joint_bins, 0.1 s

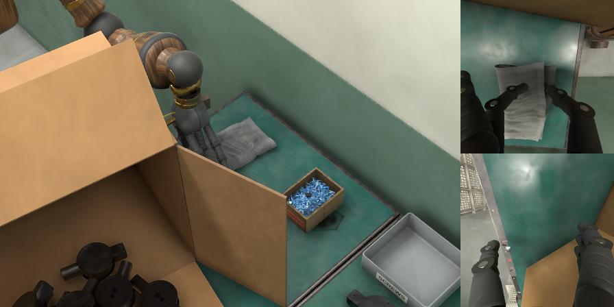R joints 45 21 53 15 -100 -103, 661 -453 819, 0 0 -100, 0 100 0, 126, tips 0 -75 145, 23 74 147, 0 74 147, -23 74 147. L joints 19 13 96 19 -110 -3, 550 295 797, 6 -10 -99, -99 10 -7, 29, tips 0 24 145, 23 -102 129, 0 -23 147, -23 -102 129. Torso joints 726. Camera 1477 -308 2166, -49 38 -79, 66 75 -6

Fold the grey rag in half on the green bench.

128 128 128 128 128 128 255 128 128 128 128 128 128 128 128 128 128 128 128 127 126 126 126 130 127 59 128 128 128 128 128 128 128 128 128 128 128 128 128
